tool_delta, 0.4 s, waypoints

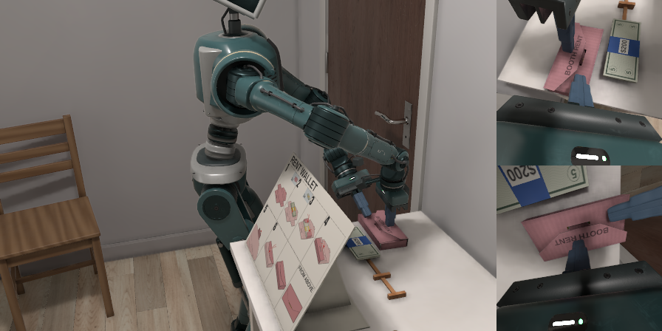R 359 788 1349, 3 99 12, -19 -11 98, 0. L 305 790 1409, 34 67 -65, -94 20 -29, 0. Base. Camera 828, -2 40 92, 100 6 0

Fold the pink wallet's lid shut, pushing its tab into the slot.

R503499506500500500500 L492501505499498500500
